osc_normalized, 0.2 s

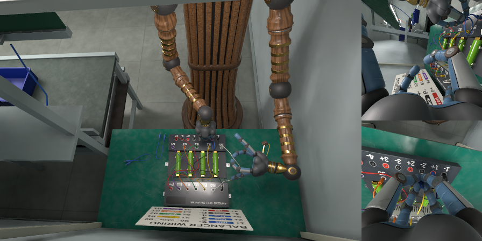R 466 -59 98, 12 1 -99, 57 82 8, 6, tips 0 -16 179, 12 -3 182, -1 10 180, -13 1 179. L 653 75 303, -27 -94 -20, -78 33 -53, 21, tips 0 20 163, 146 0 157, 0 -20 163, -143 0 160. Base. Camera 934 -63 1466, -39 -11 -92, -4 99 -10

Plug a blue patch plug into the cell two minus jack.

[0.001, -0.002, -0.007, 0.000, 0.000, 0.000, 1.00, 0.000, -0.017, 0.017, 0.026, -0.001, 0.030, 0.000, 0.024, 0.024, -0.024, 0.001, 0.024, 0.000, 0.000, 0.000, 0.000, 0.000, 0.000, 0.78, 0.000, 0.000, 0.000, 0.000, 0.000, 0.000, 0.000, 0.000, 0.000, 0.000, 0.000, 0.000, 0.000, 0.000, 0.000]
